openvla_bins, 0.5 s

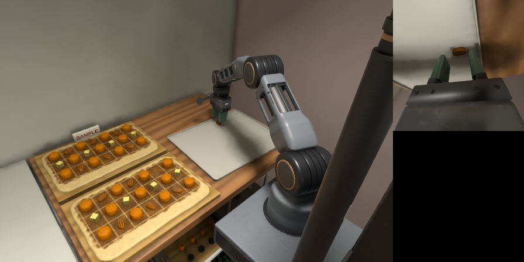R 107 -69 1223, -1 84 55, -47 -49 73, 43. Base. Camera 670, 1 -83 -56

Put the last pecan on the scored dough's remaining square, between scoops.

128 134 133 128 128 128 116 128 128 128
